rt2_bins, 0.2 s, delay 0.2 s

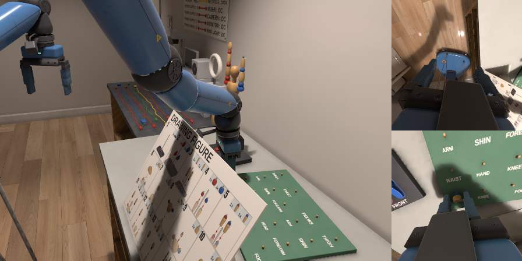R 475 -516 826, 2 -8 -100, -98 -20 0, 33. L 512 13 1061, 0 0 -100, 0 -100 0, 94. Base. Camera -329 -408 1325, 91 0 -41, 1 -100 3

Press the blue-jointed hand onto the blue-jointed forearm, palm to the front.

0 128 128 127 128 128 128 164 128 128 128 128 128 128 0 128 128 128
